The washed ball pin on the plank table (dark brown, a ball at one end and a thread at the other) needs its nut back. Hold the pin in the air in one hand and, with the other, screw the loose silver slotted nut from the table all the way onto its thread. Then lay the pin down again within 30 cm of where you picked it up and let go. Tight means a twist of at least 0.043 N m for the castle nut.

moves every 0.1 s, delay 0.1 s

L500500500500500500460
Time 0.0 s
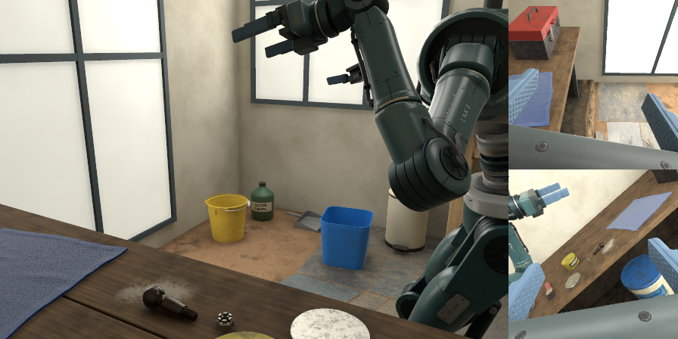C516 R559516527428506431439540568110e639575579 L497501454415529544551524583110e558544386

L498504497500500499460
L496509493500499497460
L492518487500498493460
L489527480499498490463
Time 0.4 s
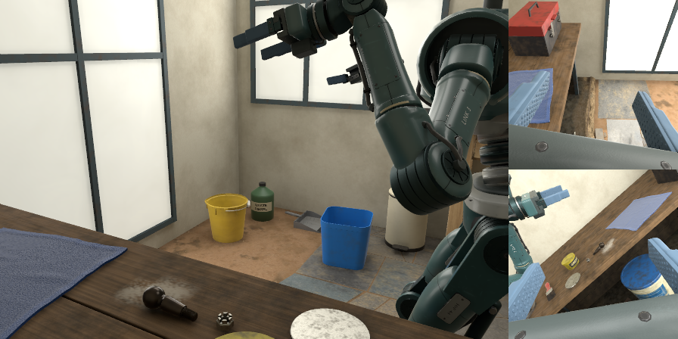C516 R559516527428506431439540568110e639575579 L495503452416532543551522583084e559545386

L485536474499497488500
L483540470499495486500
L482542468499495485500
L482543468498495485500
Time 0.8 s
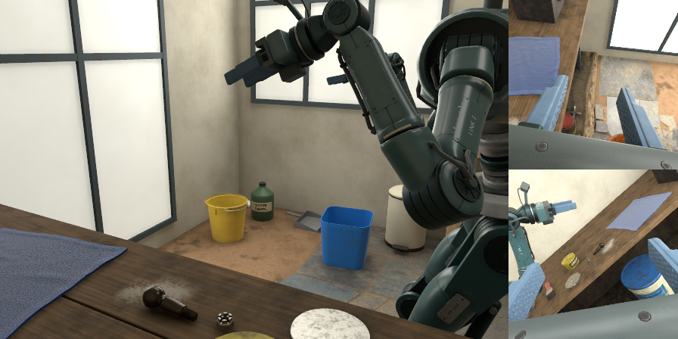C516 R559516527428506431439540568110e639575579 L489519440421548538550514586051e564551387

L482543468498494486500
L483543468498493486500
L483543467498493486500
L482543467498493486500
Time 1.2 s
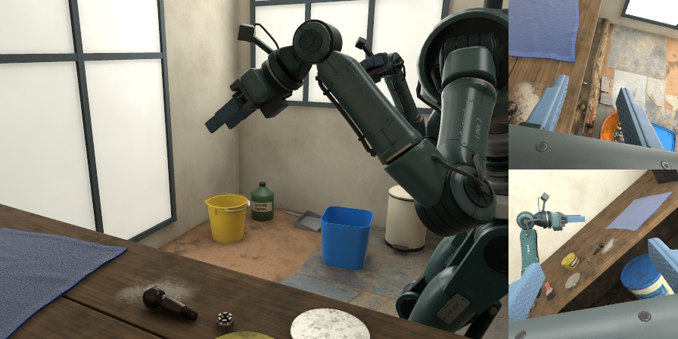C516 R559516527428506431439540568110e639575579 L482537426430564531544506589051e569554387

L482542467497493486500
L483542468497492486500
L483541468497492487500
L483541467497492487500
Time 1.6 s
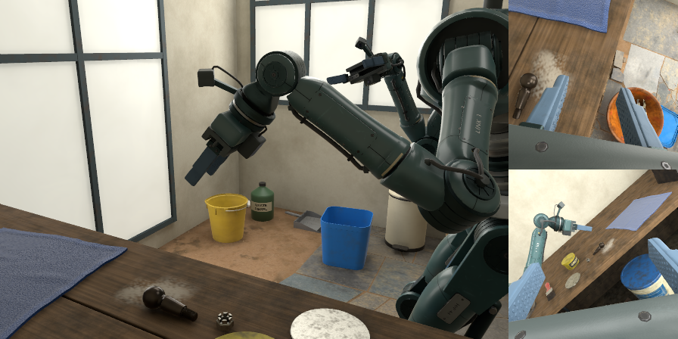C516 R559516527428506431439540568110e639575579 L474556412442579521535501594051e569552385

L482541466496492487500
L483541468496491488500
L484539470496491489500
L485535473496492490500
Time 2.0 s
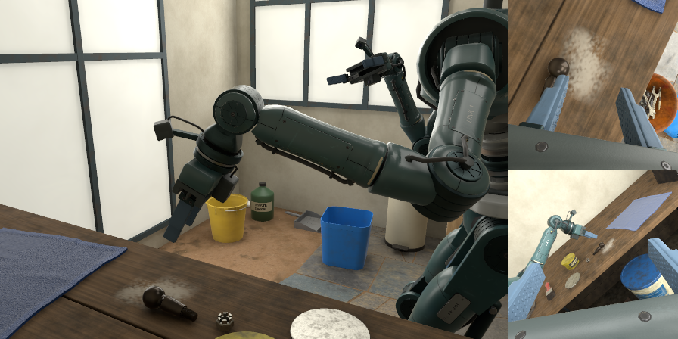C516 R559516527428506431439540568110e639575579 L467574398456589510524500597051e564546384

L487528477496494492500
L491519484497496494500
L495510491
L498504497499499499500
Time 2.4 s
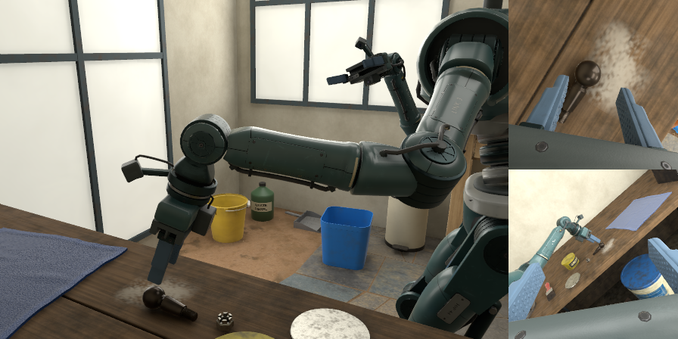C516 R559516527428506431439540568110e639575579 L463584389466594503516503599051e557542386

L500501500
hold
hold
L499504499
L497511499
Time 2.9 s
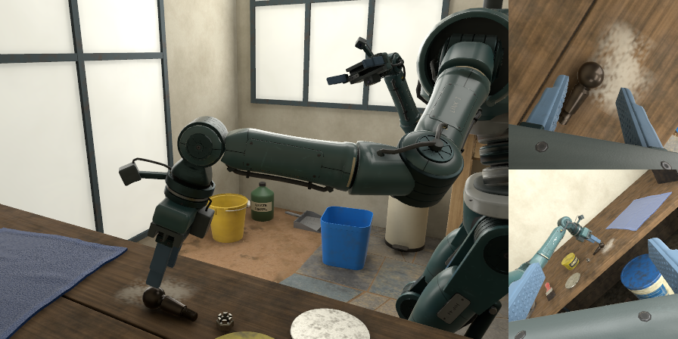C516 R559516527428506431439540568110e639575579 L463585389466594502516504599051e556542386

L495521500e496509509
L492527500e494511512
L492526500e493509512
L493520500
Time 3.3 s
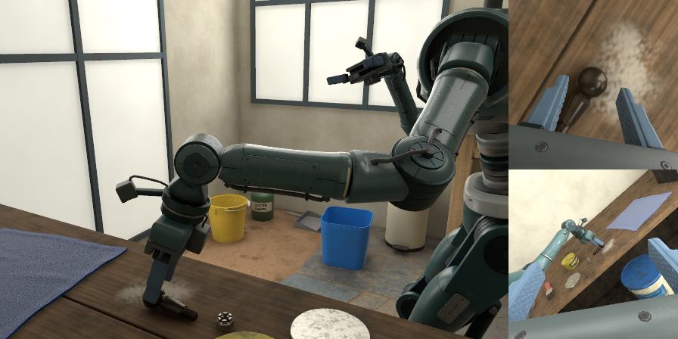C516 R559516527428506431439540568110e639575578 L461593389466594502516503599051e554544389

L496511501
L498504500
L500501500
L500501500500500500460
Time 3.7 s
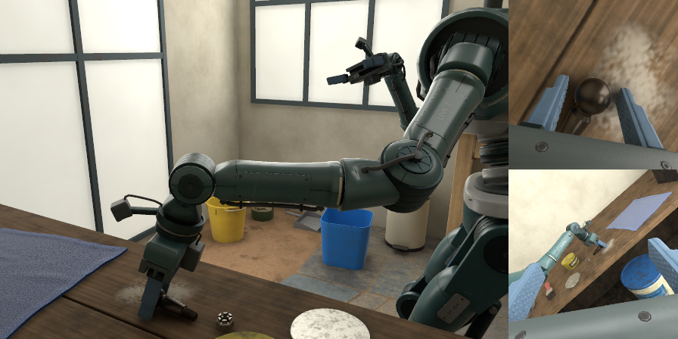C516 R559516527428506431439540568110e639575578 L459598389466594502516504599051e552546392

L500501500500500500460
L500501500500500500460
L500501499500500500460
hold
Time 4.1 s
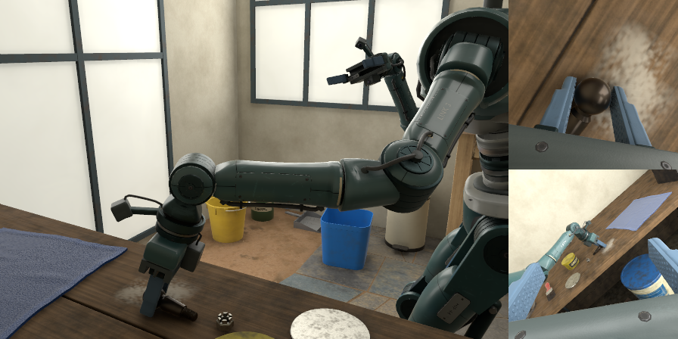C516 R559516527428506431439540568110e639575578 L459598389466594502516503599034e552546392

hold
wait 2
L500496500500502500500
L500490500500505500500
L500479501500509500500
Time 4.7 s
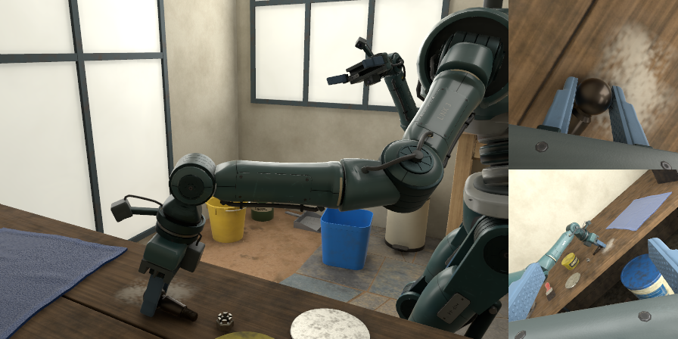C516 R559516527428506431439540568110e639575578 L459598389466594503517503598033e552546392

L500471501500513499500
L500464501499516500500
L501462501500517500500
L502460502500518500500
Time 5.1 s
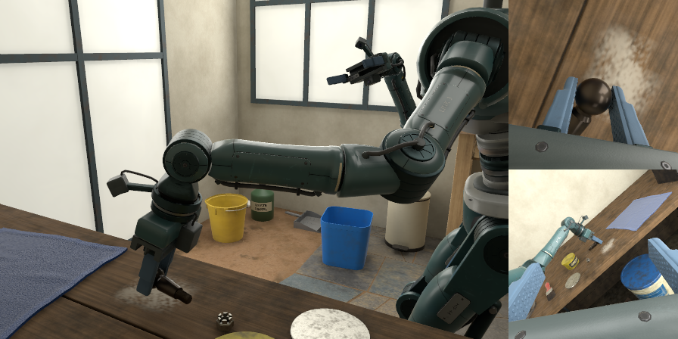C516 R559516527428506431439540568110e639575578 L459587389468594508534503594033e551541389

L501460502500518500500e492484498
L501464501500517501500
L501469501501514501500
L501478501500510501500
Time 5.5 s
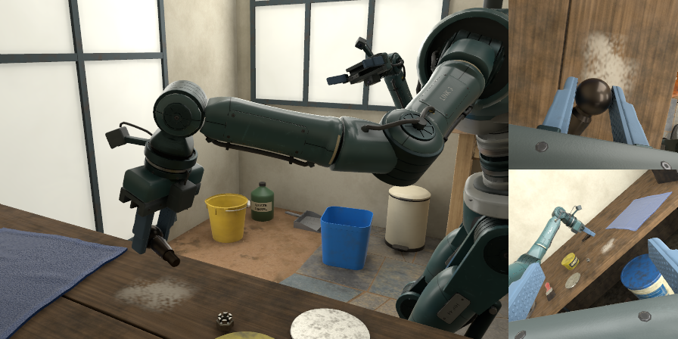C516 R559516527428506431439540568110e639575579 L459571390471594516557503582033e549534387

L500484501500507500500
L500493500500504500500
hold
hold
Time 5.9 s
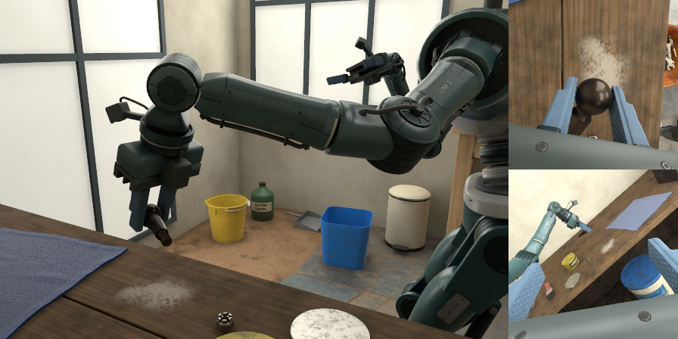C516 R559516527428506431439540568110e639575579 L459565390473594520566503575033e547530387

hold
R498502499502500502460 L502499505
R496504498504500504460 L503499510500500499500
R493506496506500505460 L505499514501500498500
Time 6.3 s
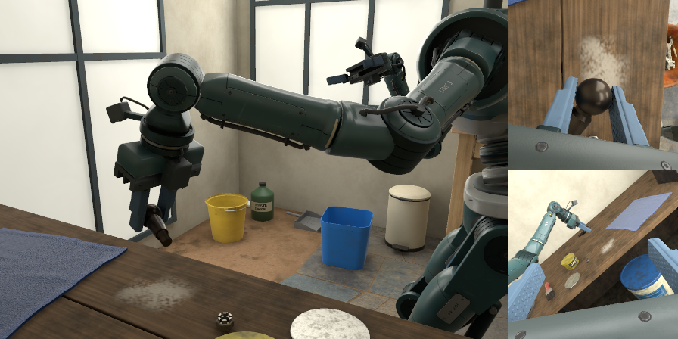C516 R559516527428506431438539569108e639575578 L460565391472594520566503575033e547530387

R491508495507501507460 L506499518501500497500
R488511494510501510460 L509499524501500496500
R485513493513501512465 L511499530501500496500e500509504
R484514492514501512500 L512499536501500496500
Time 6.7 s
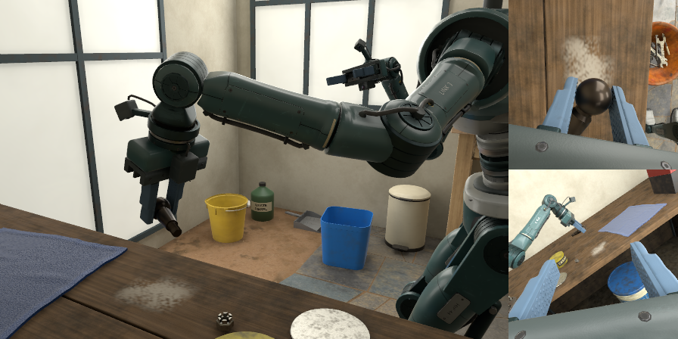C516 R555520525426506433436524573072e640576577 L462564398476595521566500575033e548531387

R483515491514501513500 L513499539501500495500
R483515491515501513500 L514498542501501494500
R483515491515501513500 L514497542501501495500
R483515491515501513500 L514498542502500495500
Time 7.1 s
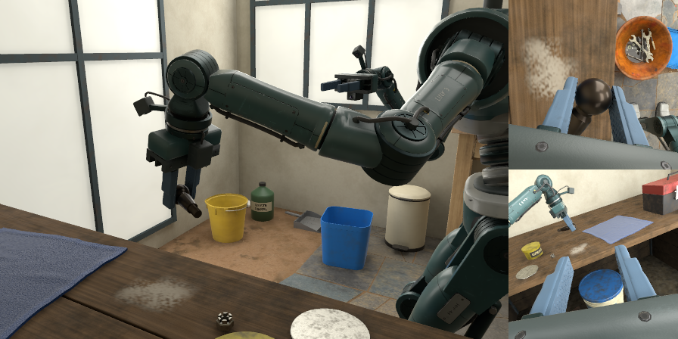C516 R548526521424506435435496576046e639576576 L467564415483596522566494575033e547535390

R483515491515501513500 L514498542502500495500e493503508
R483514492515501513500 L514498542501501494500e492499508
R483515491515501513500 L514498543501501494500e491497508
R483515491515501512500 L514498542502500495500e490498510
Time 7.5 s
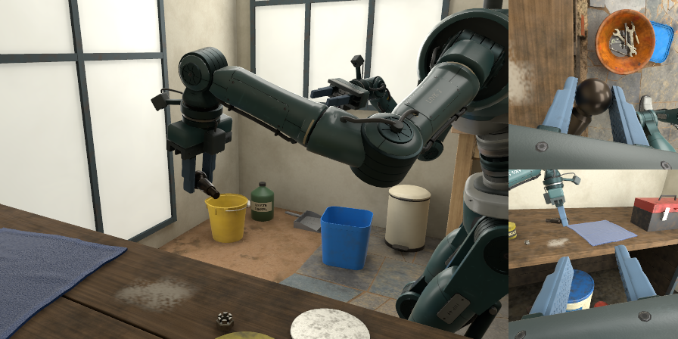C516 R540532517422505438440467573046e637576576 L473564433490597524565488575033e544536393

R483515491515502512500 L514498542502500495500e490499511
R483514492516502512500 L514498542502500495500e489499513
R484515492516501512500 L514498542501500495500e488499515
R483514491516501512500 L514498542501501494500e487499517
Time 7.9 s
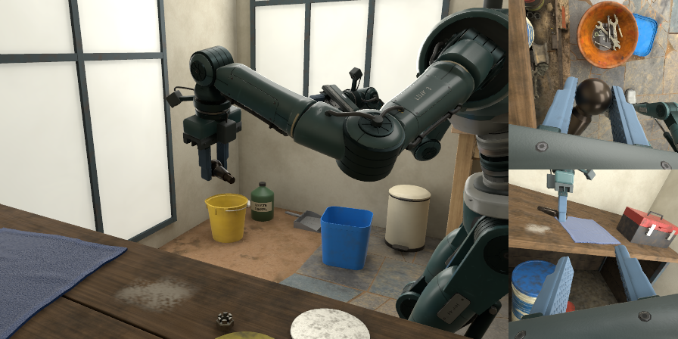C516 R533538513420504441450442564046e634576575 L479563451497596526564481575033e540536398

R483515491515502512500 L514498542502501494500e487498517
R483515491515502512500 L514498542502500495500e487502521
R483514491516501512500 L514498543502500495500e488502522
R483514491516501511500 L514498543501500495500e487499524
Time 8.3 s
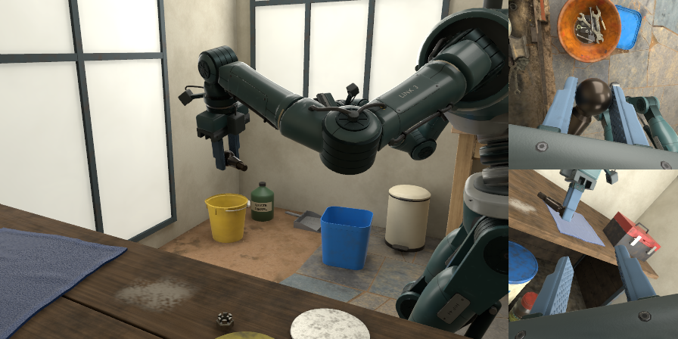C516 R525545510418503443464421549046e630575574 L485563469505596528563475574033e534536406

R483515491516502511500 L513498542501500495500e488500525
R483515491516502511500e491502488 L513498541501501495500
R483515491516502511500e493505484 L513498541502501494500e490501527
R484514491516501511500e493504483 L512498537502500495500e491497523
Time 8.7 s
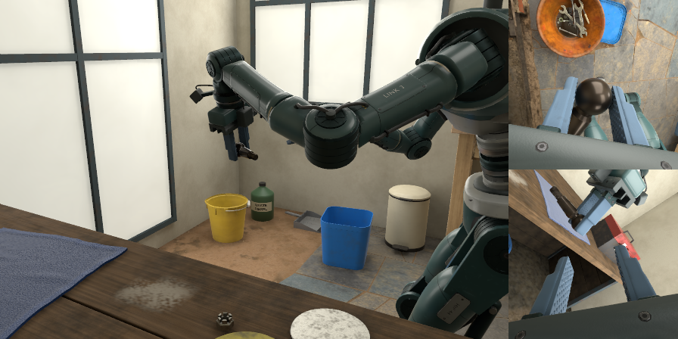C516 R518551506416502446480406529046e626574572 L491562487512595530561469573033e529536417

R485514492515501510500e493503485 L511498532501500496500e493498521
R487512493513502508500e494502486 L509498527501500497500
R490510494510501507500e496502488 L507498521501500497500
R492506496508501505500 L505498515
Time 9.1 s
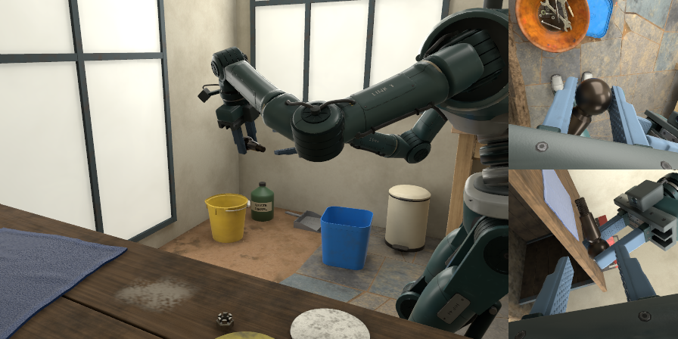C516 R511557502414501448494401508046e623575565 L495562501518593532559464572033e526536426

R494505498505501503500 L504499511500500499500
R497502498503500502500 L502499507
R500501499501500501500
hold
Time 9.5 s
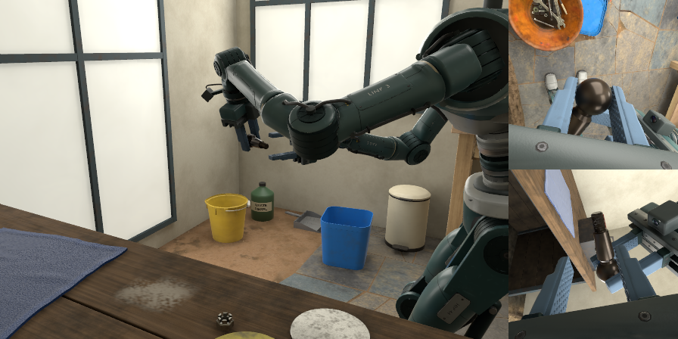C516 R509559501414500449500400500046e621576563 L497562507520593532558462572033e525536430

hold
hold
hold
R495496498e496500493
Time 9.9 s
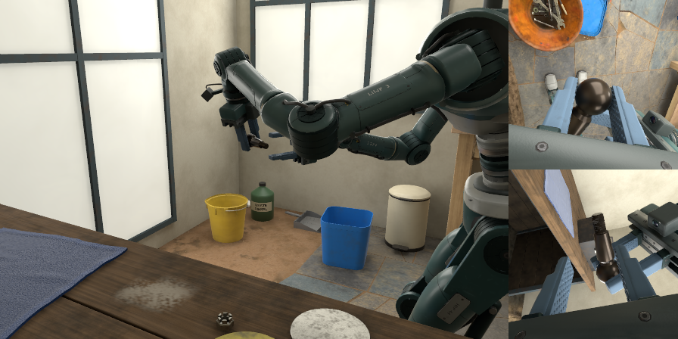C516 R509559501414500449500400500046e622576563 L497562507520593532558462572033e525536430

R489493494499499499500e490499488
R481492489
R477493487
R480496488
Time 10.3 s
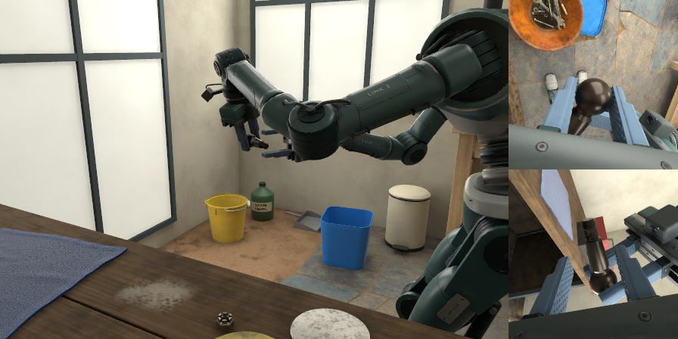C516 R503556498414500448499400501046e617575559 L497562506520593532558463572033e525536430

R486499491
R493500496
hold
hold
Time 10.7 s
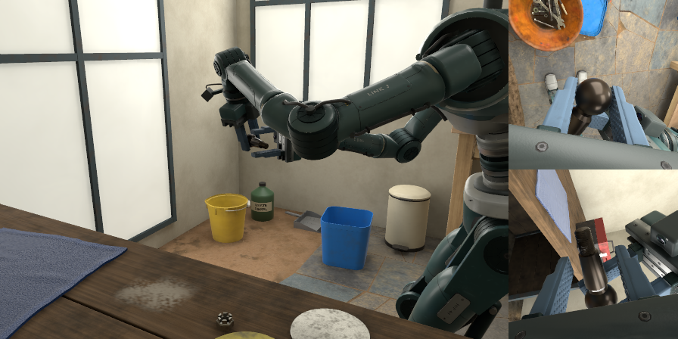C516 R498555495414500448499400501046e611572555 L497562506520593532558462572033e525536430

R500500500500500500460
R500500500500500500460
R500500500500500500460
R500499500500500500466
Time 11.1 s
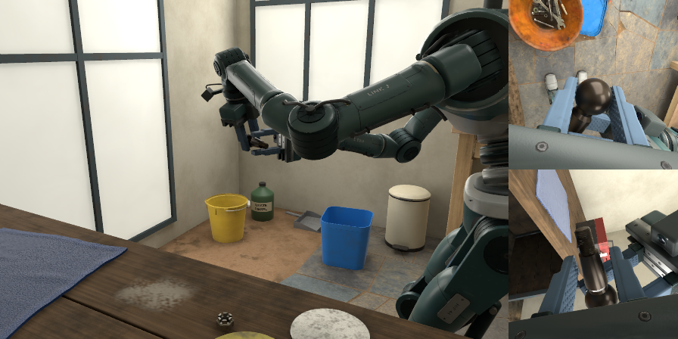C516 R498555495414500448499400501030e611572555 L497562506520593532558462572033e525536430

hold
hold
hold
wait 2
L501501500500500500516
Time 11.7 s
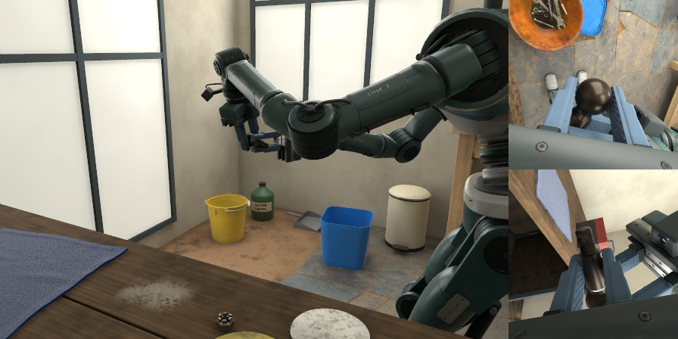C516 R498555495414500448499400501020e611572555 L497561506520593532558463572033e525536430

hold
hold
hold
L499499499
